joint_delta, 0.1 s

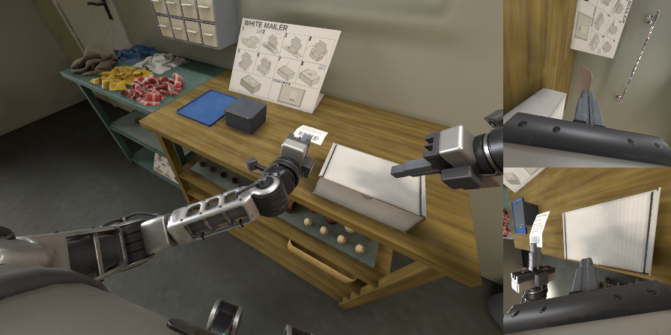R joints 104 67 -110 116 -82 47 49, 454 -194 153, 33 47 -82, 2 -87 -49, 0. L joints 24 17 -56 110 -39 -53 -26, 520 2 135, 97 -23 -8, 7 -2 100, 0. Torso joints 383. Base. Head 17 48. Camera 115 23 455, 64 19 -74, 29 -96 0

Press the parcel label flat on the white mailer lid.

R500500500500500500499501 L493418464478462450477500 B500500500
